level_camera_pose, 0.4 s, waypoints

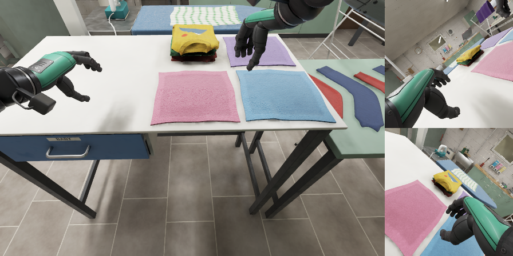R 135 242 438, -10 99 6, -26 -8 96, 43, tips 15 18 124, 21 76 125, 4 75 126, -13 76 122, -28 78 110. L -267 290 401, 17 83 53, -28 55 -79, 69, tips 15 -5 124, 21 -89 126, 4 -88 125, -12 -89 121, -28 -90 109. Base. Head 0 42. Camera 1283, 0 76 65, 100 0 0
R534561359490599506474492596043t500500500i500500500m500500500r500500500l500500500 L433573350517583553472555421069t500500500i500500500m500500500r500500500l500500500 B500500500 E500500

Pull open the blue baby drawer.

L419575341512579561482562423054t500489500i500505500m500505500r500507500l500507501
